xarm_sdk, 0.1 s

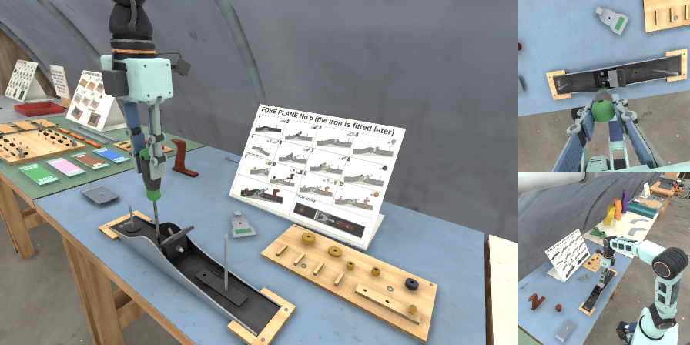R 431 -120 222, 1 1 -100, 10 -100 -1, 31. Base. Camera 166 -558 423, 74 53 -41, 60 -80 4
arm.set_servo_cartesian([430.5, -119.6, 221.6, -179.3, -0.5, 5.6])
arm.set_gripper_position(190)
base.move(0.0, 0.0, 0.0)

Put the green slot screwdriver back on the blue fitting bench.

arm.set_servo_cartesian([430.6, -119.6, 259.1, -179.2, -0.5, 5.8])
arm.set_gripper_position(133)
base.move(0.1, -0.1, 0.0)
